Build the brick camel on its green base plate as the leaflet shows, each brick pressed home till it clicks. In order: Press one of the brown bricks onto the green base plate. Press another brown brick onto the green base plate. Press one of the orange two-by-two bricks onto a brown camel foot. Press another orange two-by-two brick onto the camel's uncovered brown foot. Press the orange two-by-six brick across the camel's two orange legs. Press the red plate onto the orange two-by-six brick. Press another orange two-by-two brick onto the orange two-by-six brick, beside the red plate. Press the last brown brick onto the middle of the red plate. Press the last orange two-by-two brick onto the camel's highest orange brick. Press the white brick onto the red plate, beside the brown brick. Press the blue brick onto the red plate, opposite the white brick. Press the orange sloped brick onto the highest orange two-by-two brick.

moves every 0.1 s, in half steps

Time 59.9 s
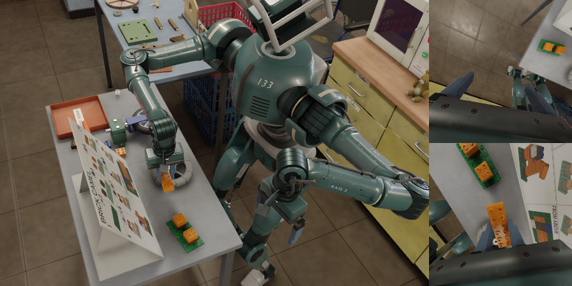C546 R472756455500600501405501468030e443696527 L546716391500600500443500582110e617684390

R547522404497476501500
R547524404498476499500
R546526405498476499500
R542528413498478499500
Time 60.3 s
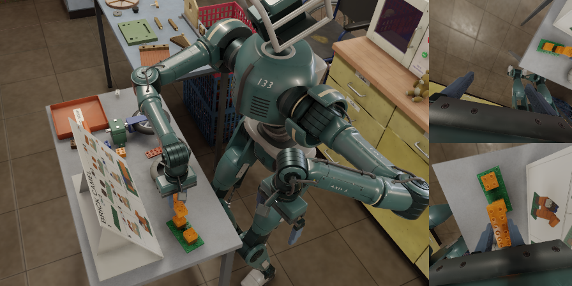C546 R482761434500600501412501452030e454699507 L546716391500600500443500582110e617684390

R539530422498478499500
R526526443499484502500
R515520467499492502500
R504512487
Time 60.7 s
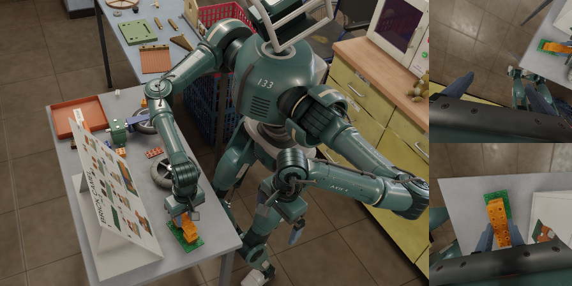C546 R488766424500600501417500444030e465702495 L546716391500600500443500582110e617684390

hold
hold
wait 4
R502502501
R504504499
